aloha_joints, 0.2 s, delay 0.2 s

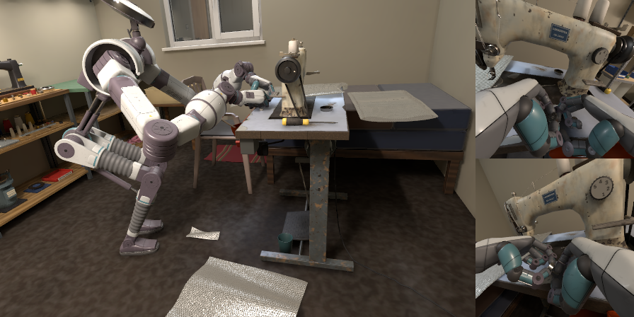R joints 80 54 -52 127 20 -50 105, 754 -83 767, 33 70 -63, 94 -30 17, 3, tips 24 41 133, 26 75 135, 9 54 93. L joints 81 24 -36 107 59 -69 50, 765 -78 784, -21 -68 -70, -96 27 2, 7, tips 24 -39 133, 27 -76 134, 9 -55 79. Torso joints 215. Base. Camera 522 -1602 1132, 6 92 -39, 99 -10 -8
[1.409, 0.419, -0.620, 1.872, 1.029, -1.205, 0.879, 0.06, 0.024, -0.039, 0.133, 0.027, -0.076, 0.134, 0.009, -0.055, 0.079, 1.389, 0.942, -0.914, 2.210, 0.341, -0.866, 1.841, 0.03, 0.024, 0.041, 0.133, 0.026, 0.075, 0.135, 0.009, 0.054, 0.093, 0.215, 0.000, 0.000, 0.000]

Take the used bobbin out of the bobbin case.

[1.409, 0.419, -0.620, 1.872, 1.029, -1.205, 0.879, 0.00, 0.026, -0.048, 0.130, 0.028, -0.068, 0.130, 0.009, -0.055, 0.079, 1.388, 0.946, -0.912, 2.214, 0.342, -0.867, 1.842, 0.03, 0.024, 0.041, 0.133, 0.026, 0.074, 0.135, 0.009, 0.055, 0.092, 0.215, 0.000, 0.000, 0.000]
